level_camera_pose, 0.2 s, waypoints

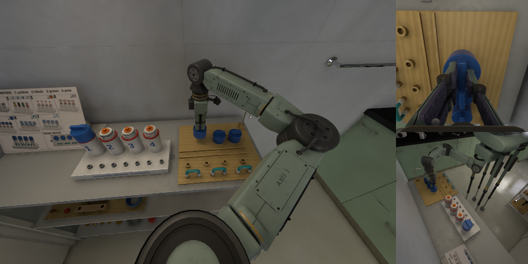R 9 420 469, 0 100 0, -9 0 100, 13. Base. Head -5 45. Camera 548, 0 71 71, 100 0 0
R502605367500600500491500600013 B500500500 E500500

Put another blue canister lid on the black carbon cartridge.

R493596366500600500490500600000
